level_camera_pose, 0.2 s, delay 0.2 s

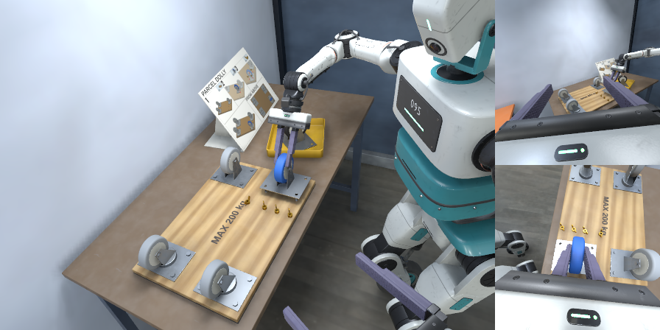R 2 770 915, -26 85 -46, -87 0 49, 30. L 47 492 286, -54 7 84, 84 -3 55, 128. Base. Camera 919, -10 64 76, 99 15 0
R501692479474585454413500549030 L512623322446507584584497555128 B500500500

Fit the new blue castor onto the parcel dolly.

R501692479474585454413500549000 L512623321
